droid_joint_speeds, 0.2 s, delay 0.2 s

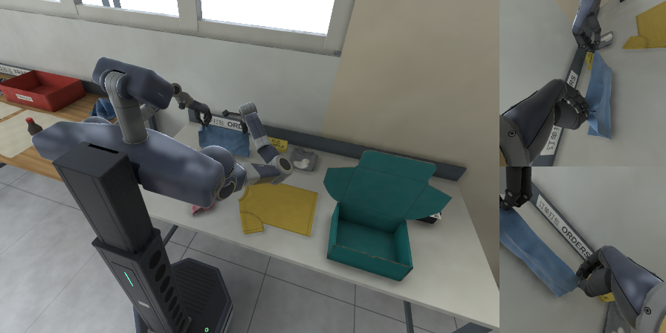R joints 28 71 -63 79 47 -71 23, 644 -104 178, 10 4 -99, 95 30 11, 0, tips 15 40 122, 21 53 124, 4 57 124, -13 52 121, -28 54 109. L joints 31 72 -58 66 81 -73 -31, 625 117 180, 5 -9 -99, -55 83 -10, 0, tips 15 -41 123, 21 -54 125, 4 -55 125, -12 -50 122, -28 -52 109. Torso joints 546. Base. Camera -417 -473 923, 72 22 -66, 33 -94 4

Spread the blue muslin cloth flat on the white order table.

[0.14, -0.22, -0.12, 0.29, -0.15, -0.05, 0.11, 1.00, 0.000, 0.000, 0.000, 0.000, 0.000, 0.000, 0.000, 0.000, 0.000, 0.000, 0.000, 0.000, 0.000, 0.000, 0.000, 0.14, -0.22, -0.08, 0.26, -0.04, -0.04, -0.08, 1.00, 0.000, 0.000, 0.000, 0.000, 0.000, 0.000, 0.000, 0.000, 0.000, 0.000, 0.000, 0.000, 0.000, 0.000, 0.000, 0.000, 0.000, 0.000, 0.00]
